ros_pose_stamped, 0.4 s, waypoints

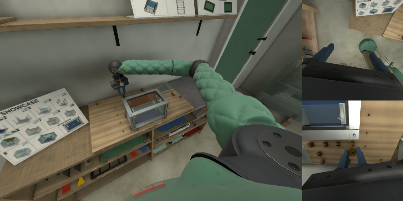R 749 -108 1052, 1 0 -100, -22 98 0, 24. L 495 602 1434, 0 0 -100, 0 -100 0, 110. Base. Head -27 43. Camera 135 -34 1535, 64 -33 -69, -45 -89 1
right_pose: {position: {x: 0.7493, y: -0.1076, z: 1.0517}, orientation: {x: -0.108, y: 0.994, z: 0.000, w: 0.005}}
right_gripper: {position: 0.0237}
left_pose: {position: {x: 0.4953, y: 0.6016, z: 1.4341}, orientation: {x: 1.000, y: 0.000, z: -0.001, w: 0.001}}
left_gripper: {position: 0.1100}
base: {forward: 0.0000, left: 0.0000, turn_left: 0.000}
head: {pan: -0.470, tilt: 0.756}

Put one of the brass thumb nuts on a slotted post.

right_pose: {position: {x: 0.7045, y: -0.1022, z: 1.0745}, orientation: {x: -0.256, y: 0.967, z: -0.001, w: 0.000}}
right_gripper: {position: 0.0004}
left_pose: {position: {x: 0.4956, y: 0.6022, z: 1.4340}, orientation: {x: 1.000, y: 0.000, z: -0.001, w: 0.000}}
base: {forward: 0.0001, left: -0.0002, turn_left: 0.000}
head: {pan: -0.467, tilt: 0.755}
